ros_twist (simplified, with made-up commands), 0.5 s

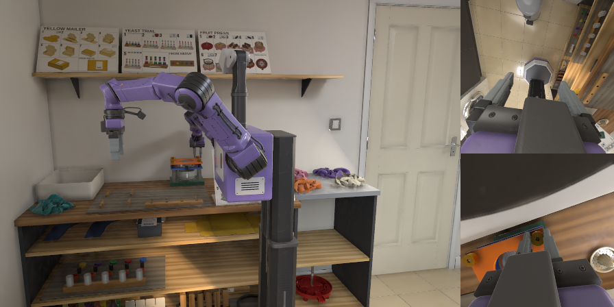R 140 -888 1012, -5 -33 -94, -99 15 0, 26. L 499 97 1208, 0 0 -100, 0 -100 0, 94. Base. Camera 323 1322 1417, -17 -97 -17, -98 18 0

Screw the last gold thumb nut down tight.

right_twist: {linear: {x: 0.000, y: 0.000, z: 0.000}, angular: {x: 0.00, y: 0.00, z: -0.69}}
right_gripper: {position: 0.020}
left_twist: {linear: {x: 0.000, y: 0.000, z: 0.000}, angular: {x: 0.00, y: 0.00, z: 0.00}}
left_gripper: {position: 0.094}
cmd_vel: {linear: {x: 0.000, y: 0.000}, angular: {z: 0.000}}
